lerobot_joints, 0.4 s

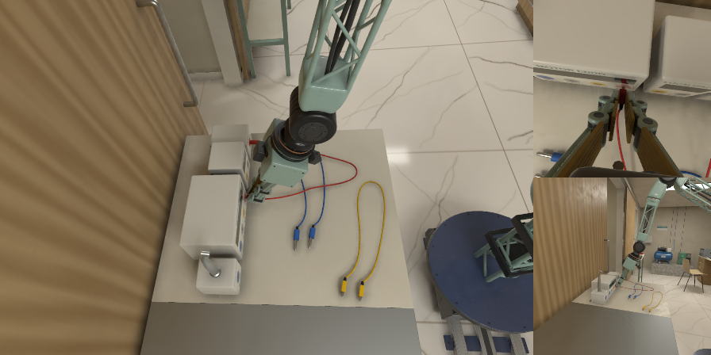R joints 10 54 113 1 -13 0, 868 -143 55, 43 -8 -90, -18 -98 0, 11. Torso joints 295. Base. Camera 806 285 818, 3 -53 -85, -99 13 -11
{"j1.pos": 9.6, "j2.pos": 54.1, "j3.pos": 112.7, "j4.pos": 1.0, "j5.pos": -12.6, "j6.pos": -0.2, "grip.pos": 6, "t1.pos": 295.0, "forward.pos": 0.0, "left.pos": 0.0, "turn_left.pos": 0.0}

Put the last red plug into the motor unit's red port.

{"j1.pos": 9.6, "j2.pos": 54.5, "j3.pos": 111.6, "j4.pos": 0.9, "j5.pos": -12.8, "j6.pos": -0.1, "grip.pos": 0, "t1.pos": 295.0, "forward.pos": 0.1, "left.pos": 0.0, "turn_left.pos": 0.0}
